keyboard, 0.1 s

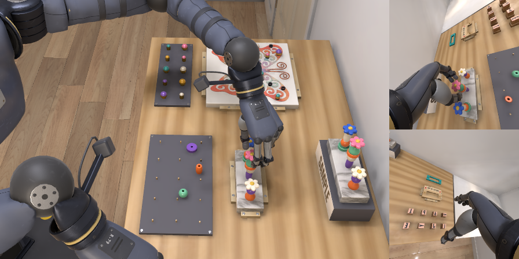R -78 647 299, 0 100 0, 91 0 -41, 96, tips 15 -12 123, 21 106 124, 4 106 125, -13 107 122, -28 104 102. L 130 788 665, 0 100 1, -43 -1 91, 37, tips 15 -21 125, 24 -73 126, 7 -72 125, -10 -40 60, -22 -40 54. Camera 890, 0 73 68, 100 0 0

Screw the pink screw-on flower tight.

L> q9 thumb 0 -1 0 little 1 0 2
